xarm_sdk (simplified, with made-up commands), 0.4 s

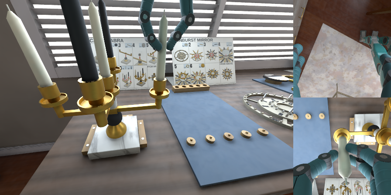R 373 -221 265, 1 2 -100, 40 92 2, 11, tips 0 -15 145, 12 14 146, -12 13 147. L 221 468 396, 0 0 -100, 0 -100 0, 126, tips 0 75 145, 12 -74 147, -12 -74 147. Base. Head -34 30. Camera 182 -50 278, 72 -48 -50, -56 -83 0
right.set_servo_cartesian([373.0, -221.5, 264.9, 178.7, -0.1, 156.3])
right.set_gripper_position(76)
right.move_thumb(0.0, -14.7, 145.3)
right.move_index(11.5, 13.8, 146.2)
right.move_middle(-11.5, 13.4, 146.9)
left.set_servo_cartesian([220.8, 468.2, 396.3, -180.0, -0.1, 0.1])
left.set_gripper_position(850)
left.move_thumb(0.0, 75.1, 145.4)
left.move_index(11.5, -74.1, 146.5)
left.move_middle(-11.5, -74.1, 146.5)
base.move(0.0, 0.0, 0.0)
head.move(-33.9, 30.0)

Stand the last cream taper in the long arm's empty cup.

right.set_servo_cartesian([373.1, -221.5, 264.8, 178.7, -0.1, 156.3])
right.set_gripper_position(378)
right.move_thumb(0.0, -40.6, 145.3)
right.move_index(11.5, 39.5, 146.2)
right.move_middle(-11.5, 39.7, 146.0)
base.move(0.1, 0.1, 0.0)
